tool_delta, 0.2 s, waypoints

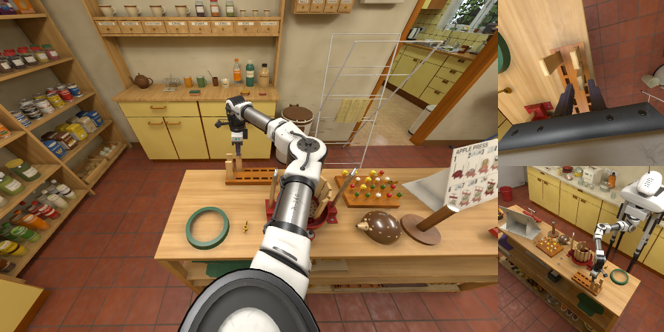R -51 501 623, -1 100 0, -2 0 100, 27. Base. Head 0 44. Camera 667, 0 69 72, 100 0 0

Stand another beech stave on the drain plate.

R500499520 B500500500
